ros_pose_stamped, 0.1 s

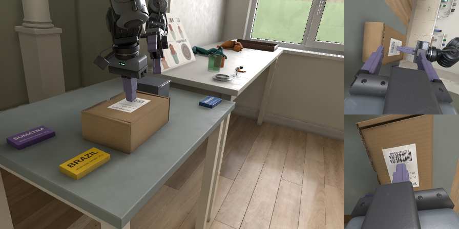R 20 14 108, -2 20 -98, 99 10 0, 0. L -4 167 186, 50 -75 -42, 5 -46 88, 80. Base. Camera 453 -542 357, -43 81 -39, 87 50 8
right_pose: {position: {x: 0.0197, y: 0.0140, z: 0.1075}, orientation: {x: -0.666, y: -0.739, z: -0.067, w: 0.077}}
right_gripper: {position: 0.0000}
left_pose: {position: {x: -0.0041, y: 0.1674, z: 0.1857}, orientation: {x: 0.829, y: 0.155, z: 0.212, w: 0.494}}
left_gripper: {position: 0.0799}
base: {forward: 0.0000, left: 0.0000, turn_left: 0.000}

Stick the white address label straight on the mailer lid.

right_pose: {position: {x: 0.0183, y: 0.0402, z: 0.1125}, orientation: {x: -0.665, y: -0.737, z: -0.082, w: 0.088}}
left_pose: {position: {x: -0.0040, y: 0.1675, z: 0.1857}, orientation: {x: 0.829, y: 0.155, z: 0.212, w: 0.494}}
base: {forward: 0.0000, left: 0.0001, turn_left: 0.000}
